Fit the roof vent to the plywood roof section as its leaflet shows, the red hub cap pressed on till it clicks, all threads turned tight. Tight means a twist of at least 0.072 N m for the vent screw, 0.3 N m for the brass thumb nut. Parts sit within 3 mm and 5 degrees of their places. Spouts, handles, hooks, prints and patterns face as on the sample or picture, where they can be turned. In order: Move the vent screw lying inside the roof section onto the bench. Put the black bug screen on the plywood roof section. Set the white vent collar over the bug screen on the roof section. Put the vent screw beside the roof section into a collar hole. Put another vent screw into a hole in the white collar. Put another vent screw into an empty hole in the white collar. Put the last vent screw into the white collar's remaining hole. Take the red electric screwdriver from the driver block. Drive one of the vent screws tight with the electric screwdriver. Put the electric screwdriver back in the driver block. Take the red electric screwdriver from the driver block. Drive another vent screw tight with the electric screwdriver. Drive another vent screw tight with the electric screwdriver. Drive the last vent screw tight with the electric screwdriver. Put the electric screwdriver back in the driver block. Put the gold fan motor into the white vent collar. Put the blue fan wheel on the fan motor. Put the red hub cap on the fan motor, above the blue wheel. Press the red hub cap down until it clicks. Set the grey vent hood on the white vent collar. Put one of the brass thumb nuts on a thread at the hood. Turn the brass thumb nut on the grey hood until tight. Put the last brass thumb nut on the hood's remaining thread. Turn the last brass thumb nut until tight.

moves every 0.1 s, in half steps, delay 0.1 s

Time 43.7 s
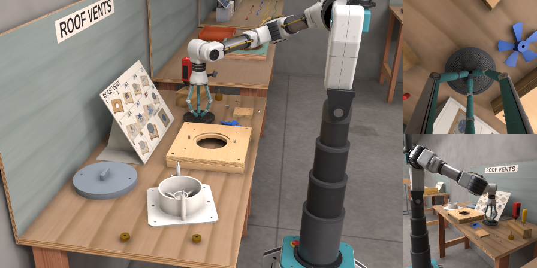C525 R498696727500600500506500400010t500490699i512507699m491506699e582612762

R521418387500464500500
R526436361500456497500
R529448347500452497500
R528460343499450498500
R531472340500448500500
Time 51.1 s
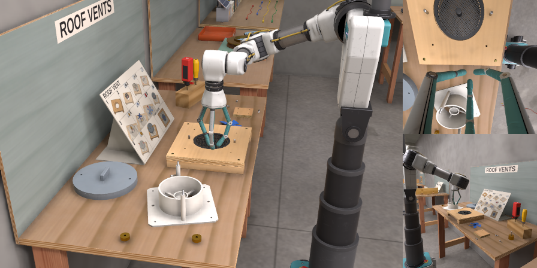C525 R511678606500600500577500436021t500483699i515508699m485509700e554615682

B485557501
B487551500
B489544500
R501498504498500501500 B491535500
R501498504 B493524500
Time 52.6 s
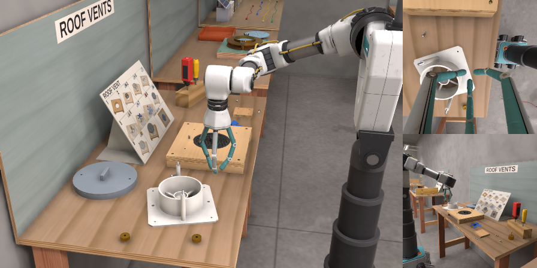C525 R512678573500600499577500436021t500483699i515508699m485509700e555615653

hold
R485496494500504500500t500494500i505503500m495503500
R468492487500508500500t500489500i509506500m490505500
R451488481500512500500t500485500i513508500m487508500
R443488477500514500500t500484500i514508500m485508500
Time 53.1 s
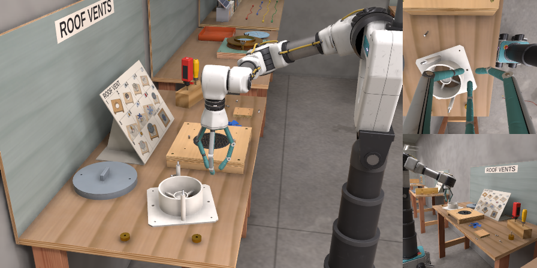C525 R508678571500600499575500434043t500472699i524514699m476514700e554614650

R441488477500514500500t500483500i515508500m485509500
R439488478501514502500t500483500i515509500m485509500
R436486478501514502500t500483500i515509500m485509500
R436486478501516502500t500484500i515509500m485509500
R438486476500516500500t500484500i515509500m485508500
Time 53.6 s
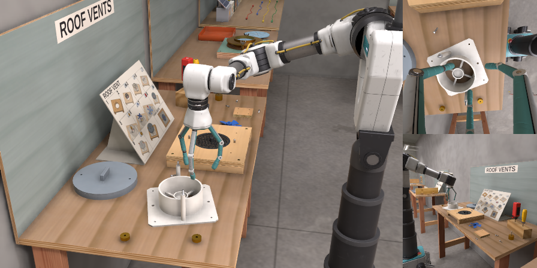C525 R495675567500600500568500427099t500443699i548528700m452528700e548612642

R439488478500516500500t500484500i515509500m485508499
R446488480501514502500t500483500i515508500m485508499
R455490483501510502500t500485500i513507500m487508500
R470492487
R484494492500504500500
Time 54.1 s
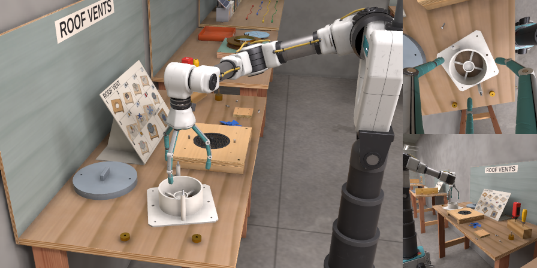C525 R484674564500600500561500421150t500418699i570540700m429541700e543609634

R495496496
hold
hold
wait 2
R503518498
R506538498501500502500
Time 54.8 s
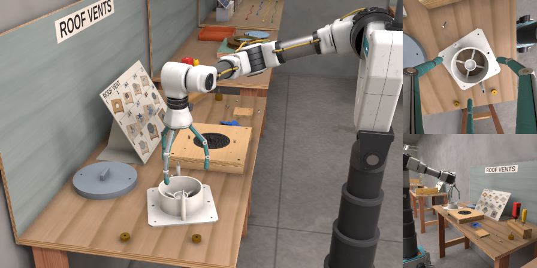C525 R484673564500600500560500420151t500418699i571541700m429541700e543609633

R506564498
R506580498500498503500
R505584496
R503578498
R503562498
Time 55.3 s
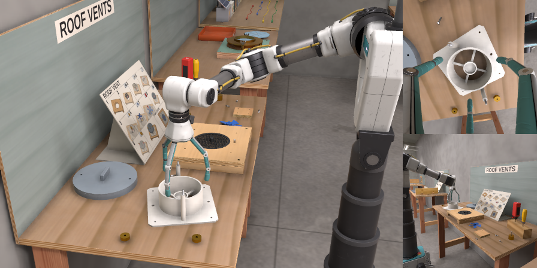C525 R484687564500600500561500421151t500418699i571541700m429541700e546616632

R503544498
R502524499
hold
hold
R502500496
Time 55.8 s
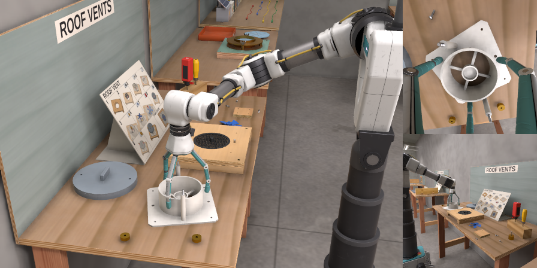C525 R484694564499600500561500421151t500418699i571541700m429541700e547619632

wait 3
Rt500503500i499499500m502499500
Rt500505500i497498500m504498500
Rt500505500i497498500
Rt500505500i497498500m504498500
Rt500505500i496498500m504498500
Rt500505500m504498500
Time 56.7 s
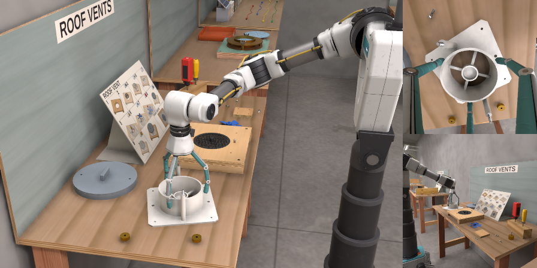C525 R484695564499600500561500421136t500427699i565538700m436538700e547619632

Rt500505500i496498500m504498500
Rt500499500i501500500m504497500
Rt500499500i501500500m504497500
Rt500515501i483490501m515491501
Rt500531500i464480500m533481500
Rt500542498i450471496m549472495
Rt500539498i451470496m549471495
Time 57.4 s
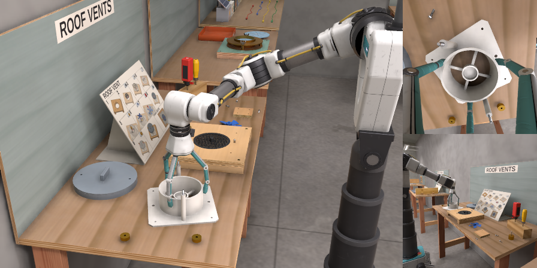C525 R484695564499600500561500421131t500430699i564538700m439536699e547619632

Ri451468496
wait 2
R502478499
R504456505
R511434532500504500500
R522426566500508500500
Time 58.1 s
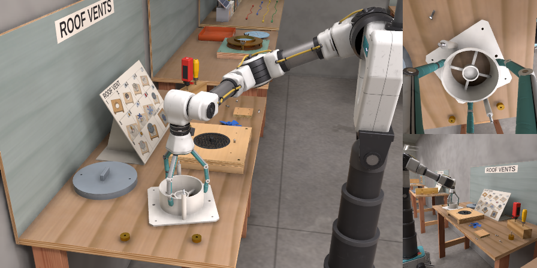C525 R484692564499600500561500421129t500431699i563538700m440536700e547617634

R530424605500512500500
R538430629502514499500e546468615
R543436642502514499500e556468620
R545442645502514499500e565468618
R545448648500514500500e574470614
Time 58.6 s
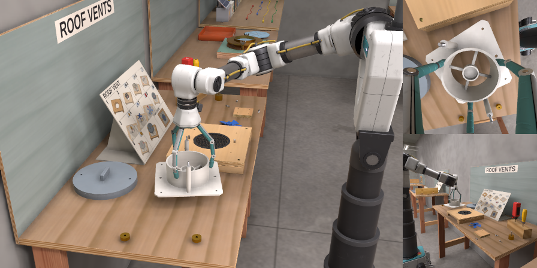C525 R491678587499600500554500416129t500431699i563538700m440536700e556612656

R546454650500516500500e581470609
R546464653502516499500e588472602
R546474653502516499500e593472595
R546484653502516499500e597472587
R546492653502516499500
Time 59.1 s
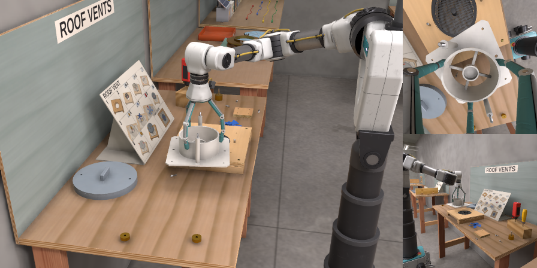C525 R500671618499600500545500411129t500431699i563538700m440536700e574606677

R546498653502516499500
R545504645502514499500
R540508627502512499500
R532512603500510500500i451467496m549472495
R522522566500508500500
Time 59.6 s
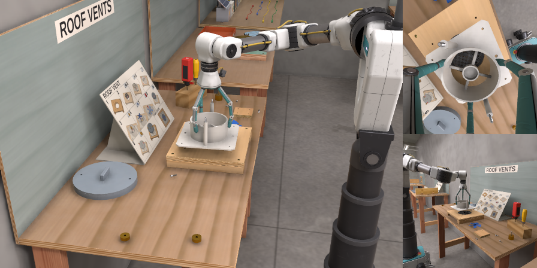C525 R508673648499600500535500406129t500431699i563538700m440536700e592602689

R512528533
R506522511i451469496m547471495
hold
R500500497
hold
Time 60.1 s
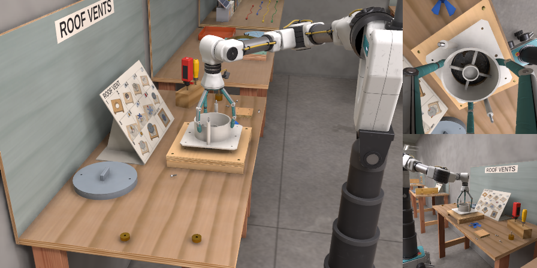C525 R510677654500600500533500406129t500431699i564538700m441537700e595603690

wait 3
R502494496
hold
hold
R500494497
R499496498
R499500498498500501500
R499502498
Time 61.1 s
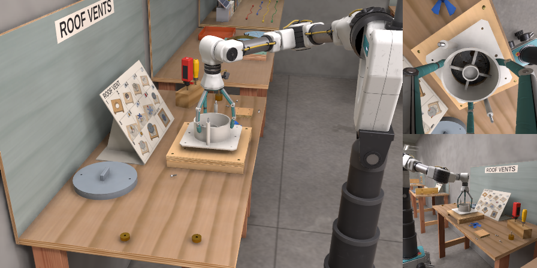C525 R510678654499600500533500406129t500431699i564538700m441537700e595603689

R500504497
R500506497
R502508496i450470496
R503510498
R503512498
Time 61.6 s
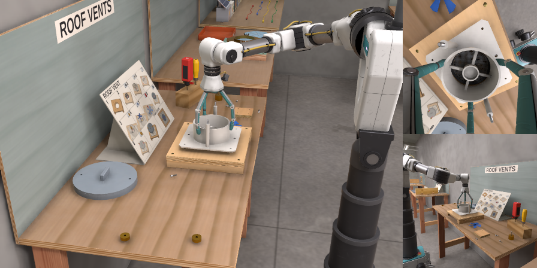C525 R509680654499600499533500406129t500431699i564538700m440536700e595604689

R502514496
R500512497
R502508496
R502504496
hold
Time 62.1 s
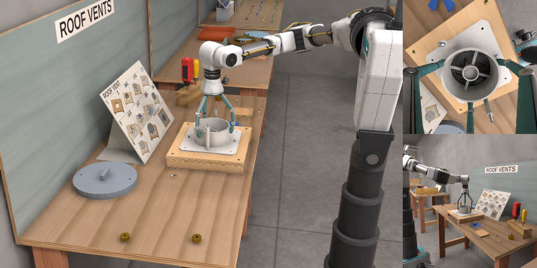C525 R509683654499600499533500406129t500431699i564538700m440536700e595605689

hold
R500494497
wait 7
R502498496t500529500i462477499m536478498
R502500496t500510501i487492502m512493501
R502502496t500499500i501500500m499500500
Rt500499500i501501500m499501500
Rt500499500i501501500m499501500
R502500496t500499500i501501500m498501500
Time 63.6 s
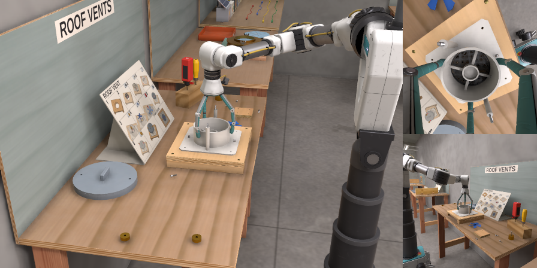C525 R509683654499600499533500406134t500428699i566539699m439537700e595605689

Rt500494500i504502500m495502500
Rt500490500i507503500m493503500
Rt500493501i504502500m494502500
Ri501500500
Rt500501500i498498500
Rt500501500i498498500
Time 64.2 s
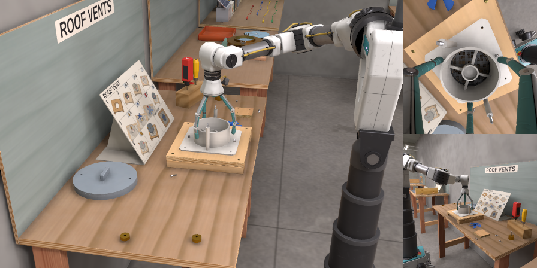C525 R509683654499600499533500406148t500419700i570540700m431540700e595605689

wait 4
R502498499
hold
hold
R502482499
R502464499
R502444499
R503436498
R502440496
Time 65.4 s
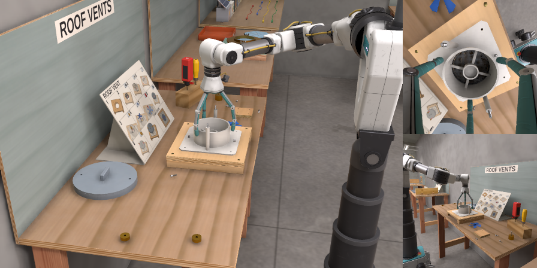C525 R509679654499600499533500406148t500419700i570540700m431540700e595604689

R502452496
R502470496
hold
hold
hold
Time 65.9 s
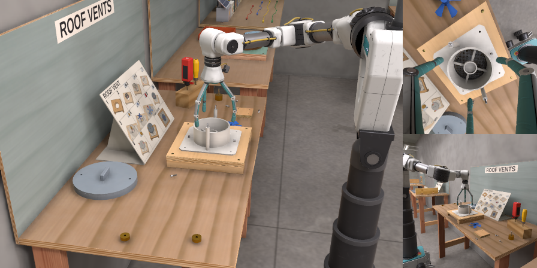C525 R510671654499600499533500406148t500419700i570540700m431540700e595601690

hold
Rt500499500m499500500
Rt500495500i504502500m495502500
Rt500490500i509505500m491505500
Rt500487500i512507500m489507500
Rt500490500i509505500m491505500
hold
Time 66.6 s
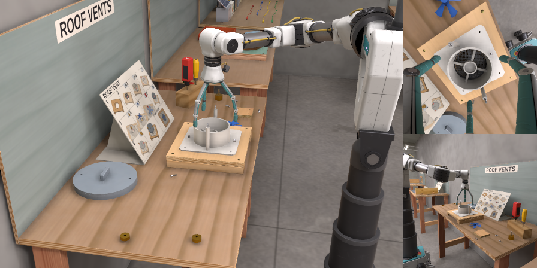C525 R510671654499600499533500406175t500406700i581547699m419547700e595601690

Rt500499500
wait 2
R502478499
R502458499
R500434497
R500424497502500499500
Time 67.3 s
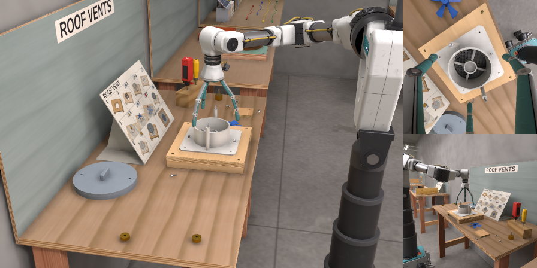C525 R510667654499600499533500406175t500404700i584548699m416548700e595599690

R502430496
R502444496
R502464496
hold
hold
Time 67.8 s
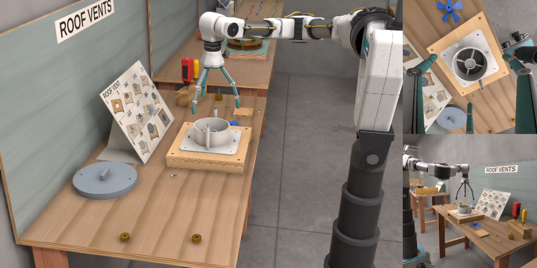C525 R510656654499600500533500406175t500404700i584548699m416548700e593596691

hold
hold
B503498500
B512492500
B524483499
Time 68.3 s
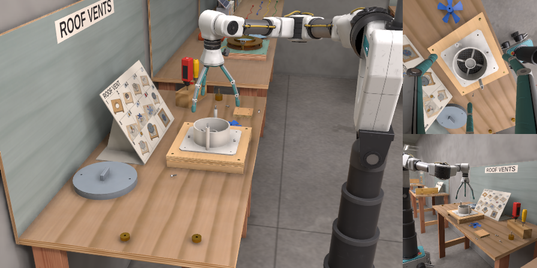C525 R509655654499600500533500406175t500404700i584548699m416548700e593596691

B535475499
B543470499
B547467499
B547467499
B543470500
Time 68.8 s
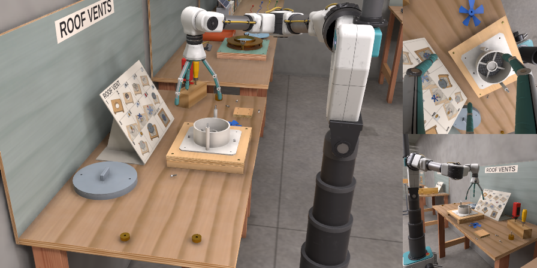C525 R490656677500600500532500405175t500404700i584548699m416548700e574596713

B536476500
B526484500
B514492500
hold
hold
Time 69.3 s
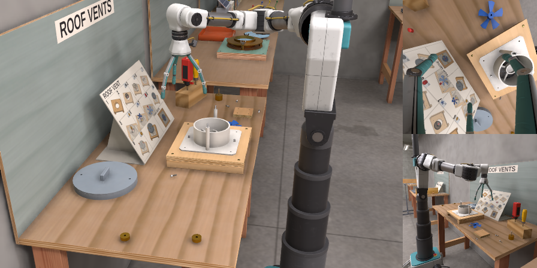C525 R480656688500600499532500405175t500404700i584548699m416548700e563596723

hold
hold
hold
hold
hold
